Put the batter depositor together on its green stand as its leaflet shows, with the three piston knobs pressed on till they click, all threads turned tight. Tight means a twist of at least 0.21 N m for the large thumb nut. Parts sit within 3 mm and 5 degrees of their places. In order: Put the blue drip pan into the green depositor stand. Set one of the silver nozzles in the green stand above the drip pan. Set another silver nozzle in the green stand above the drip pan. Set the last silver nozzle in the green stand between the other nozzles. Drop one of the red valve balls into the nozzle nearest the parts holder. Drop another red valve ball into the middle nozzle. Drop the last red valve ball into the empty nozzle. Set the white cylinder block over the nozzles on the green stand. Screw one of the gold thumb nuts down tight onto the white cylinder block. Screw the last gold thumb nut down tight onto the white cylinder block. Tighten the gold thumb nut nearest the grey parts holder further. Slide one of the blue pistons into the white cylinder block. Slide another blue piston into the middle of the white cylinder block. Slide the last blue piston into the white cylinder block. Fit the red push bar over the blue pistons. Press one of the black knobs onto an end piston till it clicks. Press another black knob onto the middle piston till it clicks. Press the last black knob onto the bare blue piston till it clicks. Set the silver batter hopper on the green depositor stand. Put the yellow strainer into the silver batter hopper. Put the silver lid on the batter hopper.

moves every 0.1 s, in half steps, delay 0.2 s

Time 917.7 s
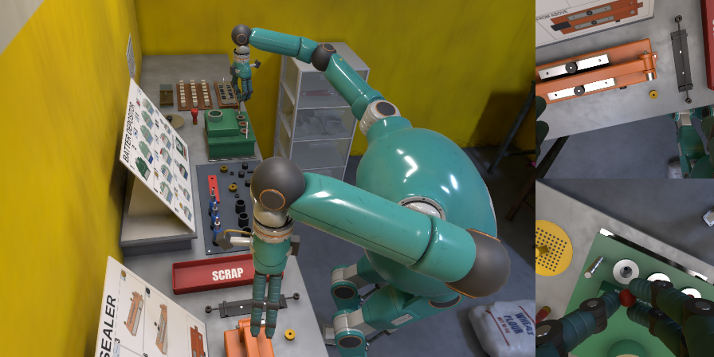C538 R483668587500600500565500424005t500488645i512512647m488509646e556624586 L507635352500600500507500600126t500575645i512426647m488426647e577599341

R497540500
R497548500
R500548500
R500540500
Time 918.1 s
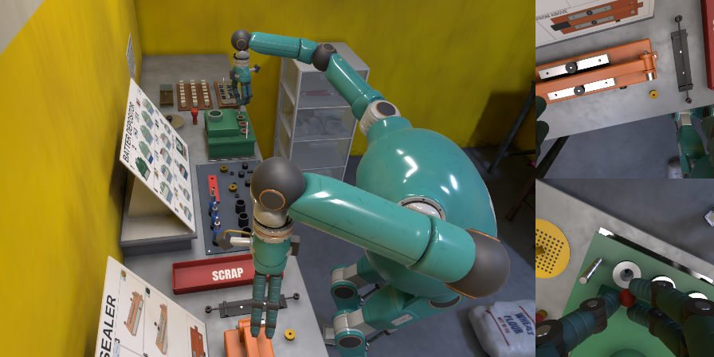C538 R482675587500600500565500424005t500488645i512512647m488509646e557625587 L507635352500600500507500600126t500575645i512426647m488426647e577599341

R500534500
R500528500
R500520500
R500510500
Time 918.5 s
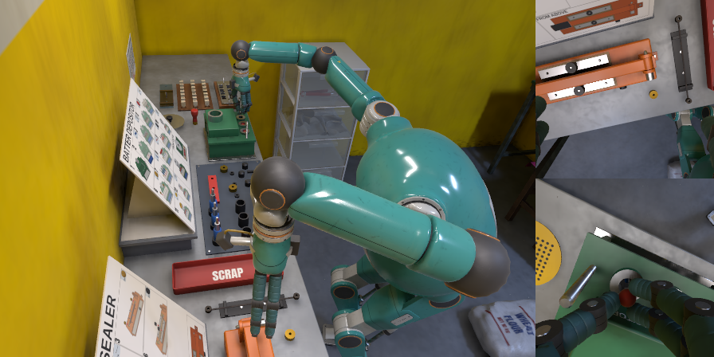C538 R482683587500600500565500424005t500488645i512512647m488509646e557627588 L507635352500600500507500600126t500575645i512426647m488426647e577599341

R500504500
hold
hold
Rt500505498i500493497m500499500
Rt500502499i500498499
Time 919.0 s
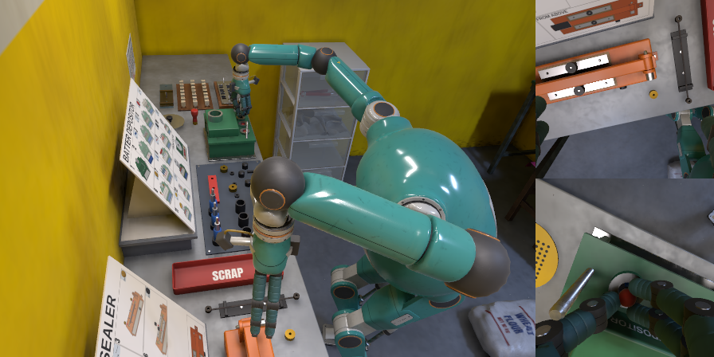C538 R482684587500600500565500424005t500488645i512512647m488509646e557628588 L507635352500600500507500600126t500575645i512426647m488426647e577599341

Rt500499500i500501500m500501500
Rt500498500i500502500m500502500
Rt500497500i500503500m500504500
Rt500496500i500504500m500505500
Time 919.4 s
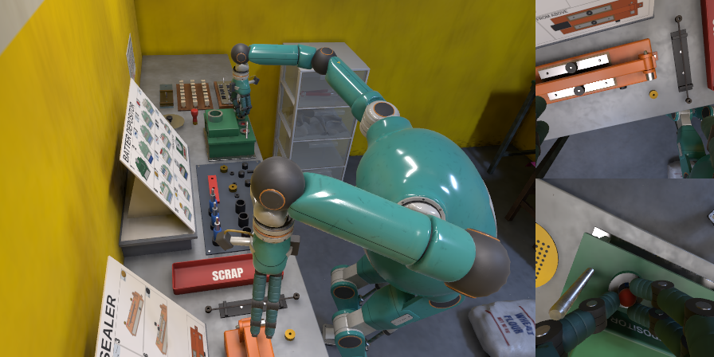C538 R482684587500600500565500424008t500487646i512513648m488510646e557628588 L507635352500600500507500600126t500575645i512426647m488426647e577599341

Rt500493500i500507499m500509500
hold
hold
Ri500501500
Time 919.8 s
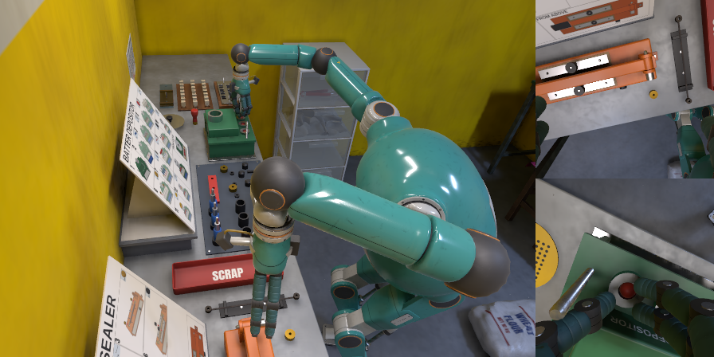C538 R482684587500600500565500424019t500481646i512518647m488516646e557628588 L507635352500600500507500600126t500575645i512426647m488426647e577599341

Rm500501501
hold
R500496500
R500476500
R500454500
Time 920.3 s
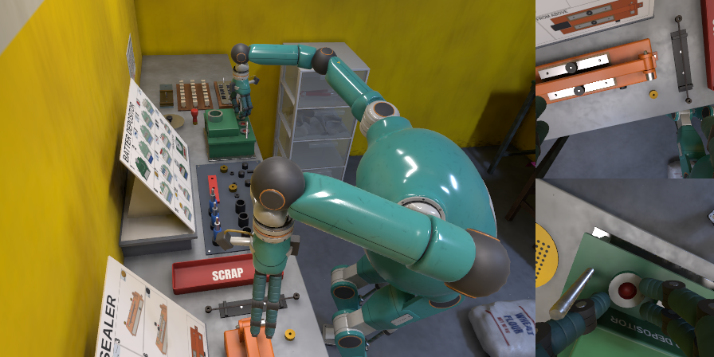C538 R482684587500600500565500424025t500479646i512520647m488520647e557628588 L507635352500600500507500600126t500575645i512426647m488426647e577599341

R500434500
R502422493500502500500
R510428458500516500500
R516444417500532500500e506472495
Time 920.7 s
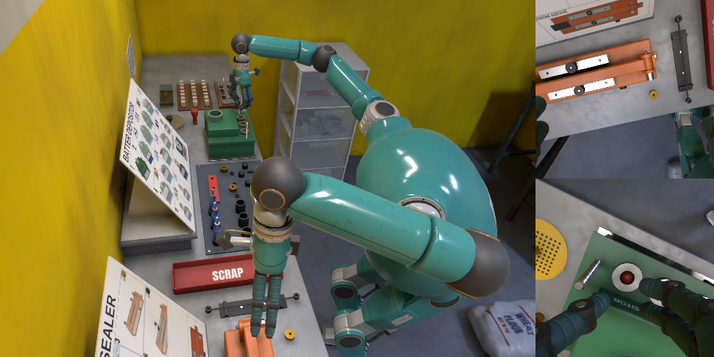C538 R482668586499600500563500422025t500479646i512520647m488520647e557624587 L507635352500600500507500600126t500575645i512426647m488426647e577599341

R521468393501544499500e506476495
R525490382500552500500e502486496
R526504381500558500500e497490494
R528508379497562500500e489486488
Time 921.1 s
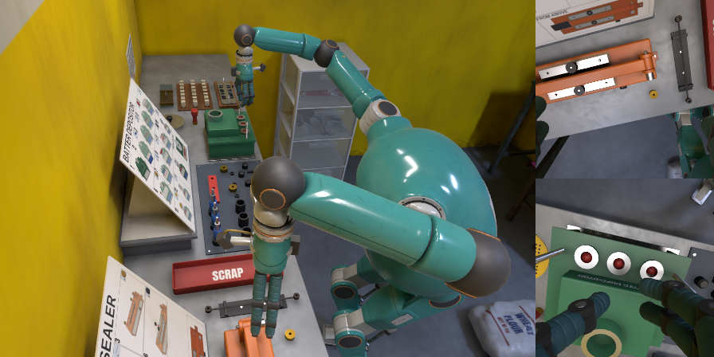C538 R487663566500600501538501408025t500479646i512520647m488520647e558620586 L507636352500600500507500600126t500575645i512426647m488426647e577599341

R525512379497564500500
R525516382497564500500
R524516385499566501500
R524518388500566500500
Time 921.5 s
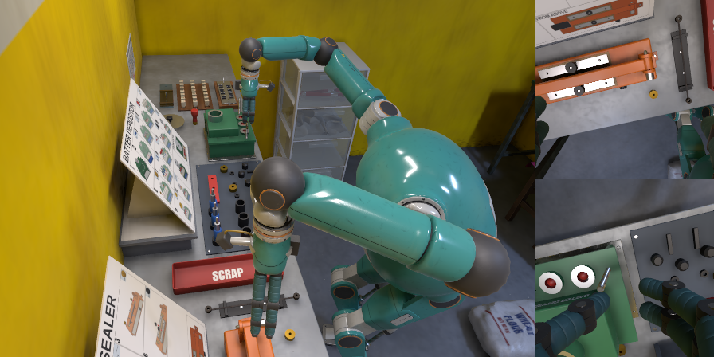C538 R493665540500600500493500400025t500479646i512520647m488520647e554617582 L507635352500600500507500600126t500575645i512426647m488426647e577599341

R523520389499566499500e461482460
R523520389497566500500
R524522388499566501500
R524526385499564501500
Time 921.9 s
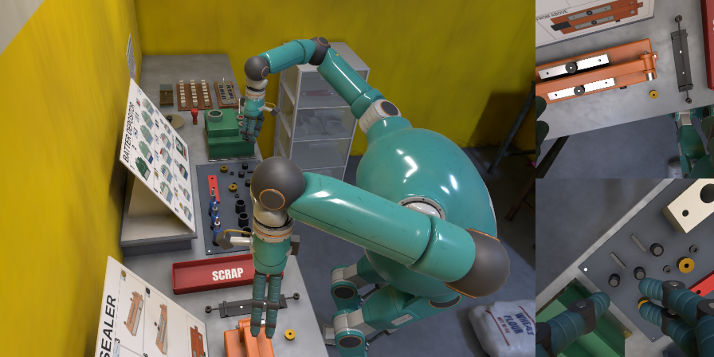C538 R500670512500600501441500419025t500479646i512520647m488520647e546614574 L507635352500600500507500600126t500575645i512426647m488426647e577599341

R526530384499562501500e450484431
R524532385499560501500e452482422
R523534395499552501500e456488423
R521536407497544500500e462498429
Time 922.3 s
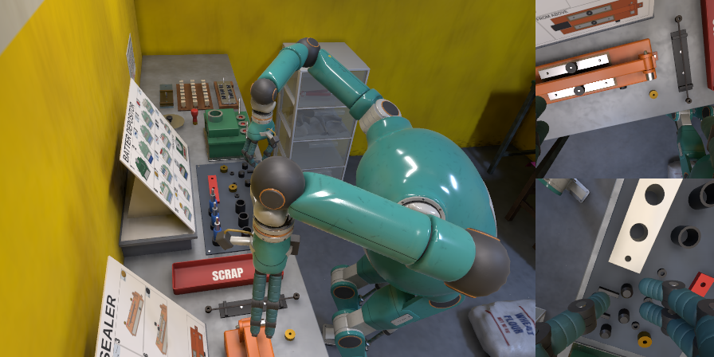C538 R506677487500600501412500453025t500479646i512520647m488520647e535610559 L507635352500600500507500600126t500575645i512426647m488426647e577599341

R516534428497534500500e471502442
R511532447499524501500e479504457
R509530465499516501500e484506465
R505530479500512500500
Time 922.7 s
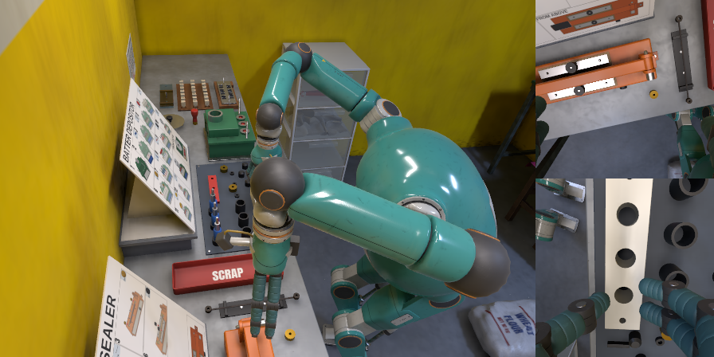C538 R509683474500600500404500473025t500479646i512520647m488520647e528610545 L507636352500600500507500600126t500575645i512426647m488426647e577599341

R503520492
R500506497
hold
hold
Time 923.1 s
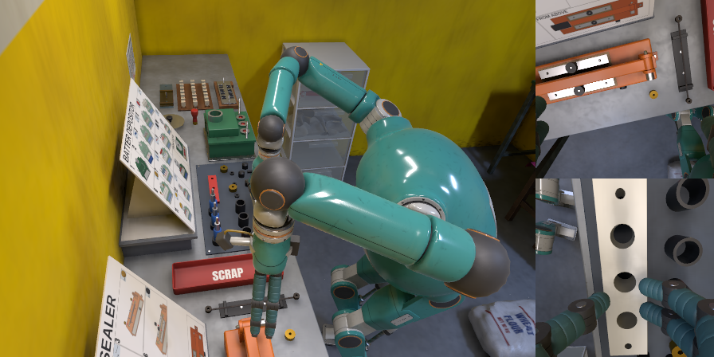C538 R509687471500600500402500478025t500479646i512520647m488520647e526612542 L507635352500600500507500600126t500575645i512426647m488426647e577599341

R499518501499502499500t500496500i500504500m500504500
R499538501t500488500i500512500m500512500
R500542503t500483500i500517500m500517500
R501536501t500487500
R500530500
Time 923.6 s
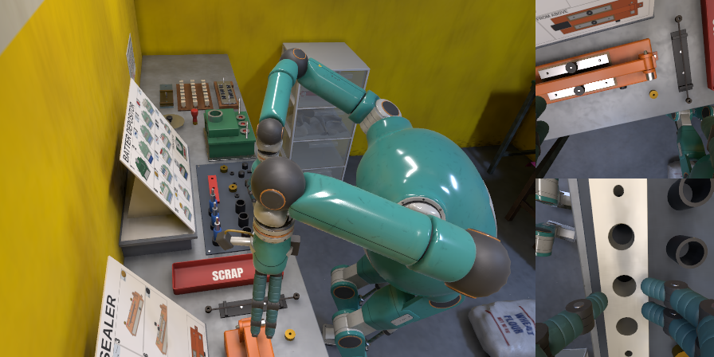C538 R509693471501600500402501479038t500472646i512527647m488527647e525615542 L507635352500600500507500600126t500575645i512426647m488426647e577599341

R500522500
R500512500
R500504500
hold
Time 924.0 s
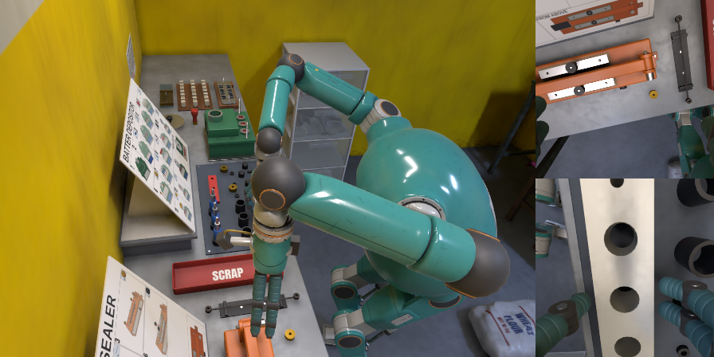C538 R509698471501600500402500479058t500462646i512537647m488537647e524618542 L507635352500600500507500600126t500575645i512426647m488426647e577599341

hold
Rt500505500i500495500m500495500
hold
Rt500505500i500495500m500495500
Rt500505500i500495500m500494500
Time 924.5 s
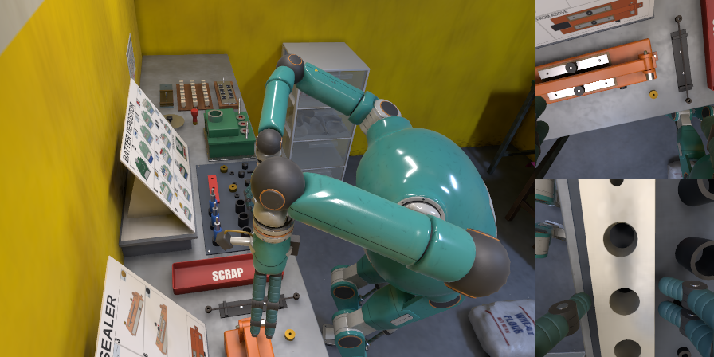C538 R509698471500600500402500479052t500465646i512534647m488534647e524618542 L507635352500600500507500600126t500575645i512426647m488426647e577599341

Rt500505500i500495500m500494500
Rt500500499i500499500m500499500
Rt500508498i500494499m500494499
Rt500517495i500488497m500487497
Rt500524493i500483495m500482495
hold
Rt500523493i500483496m500482495
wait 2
R500482500
R501464504e512474508
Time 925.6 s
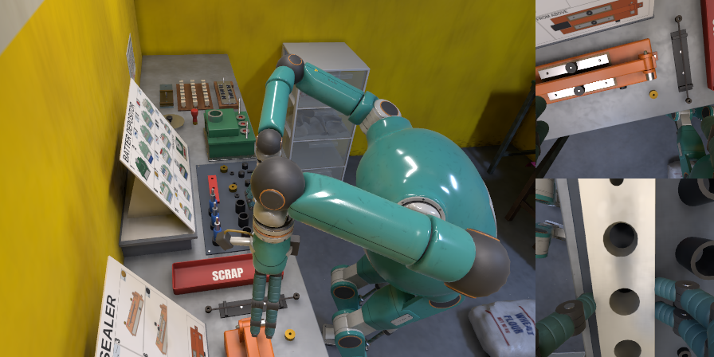C538 R509698471500600500402500479044t500469645i512530646m488530647e524618542 L507635352500600500507500600126t500575645i512426647m488426647e577599341

R505450520
R508444541
R510440570
R512440595
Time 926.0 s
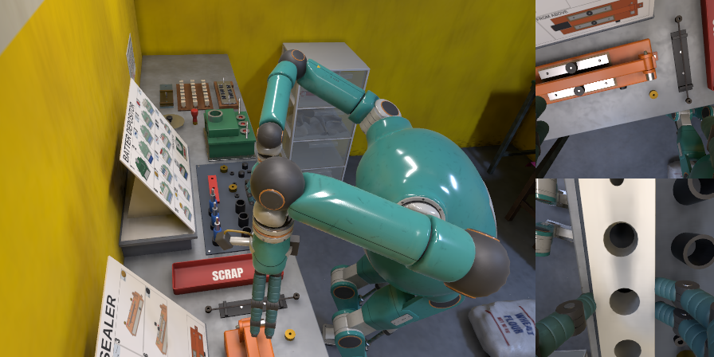C538 R510691474500600500402500479044t500469645i512530647m488530647e528612547 L507635352500600500507500600126t500575645i512426647m488426647e577599341

R510442611
R504442619e577492595
R498446624e583494587
R492450624e579504577
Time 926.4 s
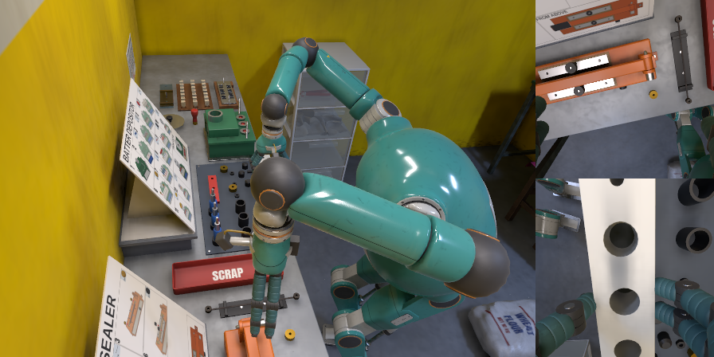C538 R512678496500600499402500479044t500469645i512530647m488530647e542610568 L507635352500600500507500600126t500575645i512426647m488426647e577599341

R485454625e572512564
R478456626e566516554
R471458625e552514539
R464460623e539512527
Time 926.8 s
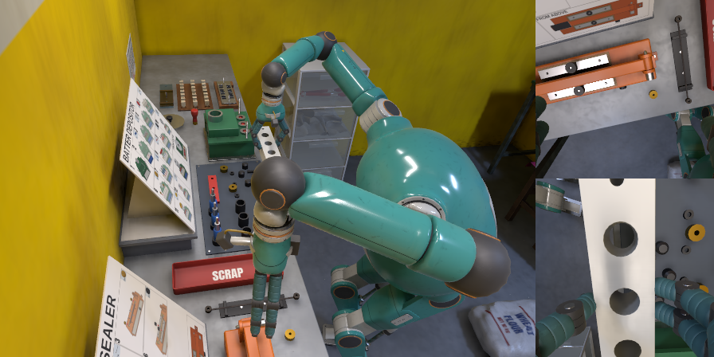C538 R508667526500600499402500479044t500469645i512530647m488530647e558612583 L507636352500600500507500600126t500575645i512426647m488426647e577599341

R457464624e525512518
R451468621e510506507
R447472611e496502498
R448480600e485500492
